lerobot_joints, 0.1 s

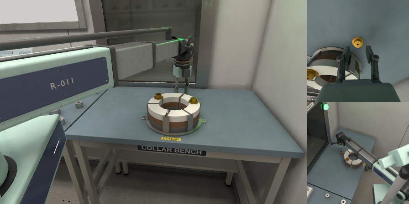R joints -43 88 155 155 0 -88 -54, 615 521 819, 0 0 -100, 99 12 0, 44. Torso joints 585. Base. Camera 311 -239 1174, 18 88 -45, 97 -22 -4
{"j1.pos": -42.7, "j2.pos": 87.9, "j3.pos": 154.9, "j4.pos": 154.9, "j5.pos": 0.1, "j6.pos": -88.1, "j7.pos": -54.3, "grip.pos": 46, "t1.pos": 584.8, "forward.pos": 0.0, "left.pos": 0.0, "turn_left.pos": 0.0}

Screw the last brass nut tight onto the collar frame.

{"j1.pos": -42.7, "j2.pos": 87.6, "j3.pos": 154.9, "j4.pos": 154.9, "j5.pos": 0.0, "j6.pos": -87.8, "j7.pos": -54.1, "grip.pos": 46, "t1.pos": 584.8, "forward.pos": -0.1, "left.pos": 0.1, "turn_left.pos": 0.0}
